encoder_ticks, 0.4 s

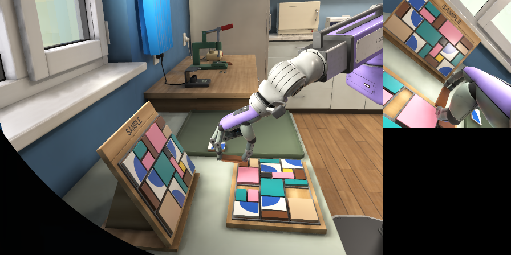R joints -44 81 78 -38 -58 64, 571 385 847, 8 -3 -100, 99 -10 8, 47, tips 15 15 122, 23 76 123, 6 76 123, -8 29 64, -17 31 56. Torso joints 630. Base. Camera 591 1180 1205, 9 -94 -33, -100 -8 -4
1543,2966,78,1619,1385,2771,47,15,15,122,23,76,123,6,76,123,-8,29,64,-17,31,56,630,0,0,2048

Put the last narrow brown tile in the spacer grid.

1470,2953,119,1581,1354,2849,32,16,28,120,23,71,122,6,70,122,-8,29,62,-17,31,57,630,0,0,2048
